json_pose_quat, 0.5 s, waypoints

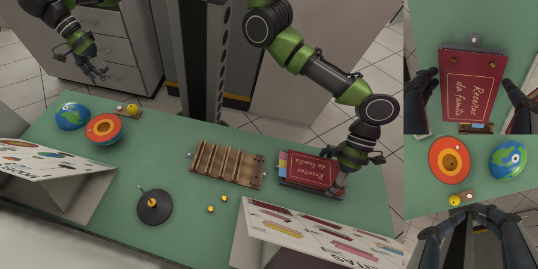R 354 -141 193, 0 0 -100, 0 -100 0, 17, tips 0 -18 145, 12 16 146, -12 16 146. L 284 649 46, 1 -3 -100, 98 19 1, 116, tips 0 67 145, 12 -66 147, -12 -66 147. Base. Camera 684 419 653, -49 -26 -83, -45 89 -1
{"right": {"position": [0.354, -0.141, 0.193], "rotation": [0.000, 1.000, 0.000, -0.002], "gripper": 0.017, "thumb": [0.000, -0.018, 0.145], "index": [0.012, 0.016, 0.146], "middle": [-0.012, 0.016, 0.146]}, "left": {"position": [0.284, 0.649, 0.046], "rotation": [0.015, 0.637, 0.771, -0.007], "gripper": 0.116, "thumb": [0.000, 0.067, 0.145], "index": [0.012, -0.066, 0.147], "middle": [-0.012, -0.066, 0.147]}, "base": [0.000, 0.000, 0.000]}

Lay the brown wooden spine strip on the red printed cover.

{"right": {"rotation": [-0.004, 1.000, 0.004, -0.003], "thumb": [0.000, -0.017, 0.144], "index": [0.012, 0.017, 0.146], "middle": [-0.012, 0.017, 0.147]}, "left": {"position": [0.284, 0.645, 0.064], "rotation": [0.013, 0.637, 0.771, -0.005], "gripper": 0.124, "thumb": [0.000, 0.072, 0.145], "index": [0.012, -0.070, 0.147], "middle": [-0.012, -0.070, 0.147]}}
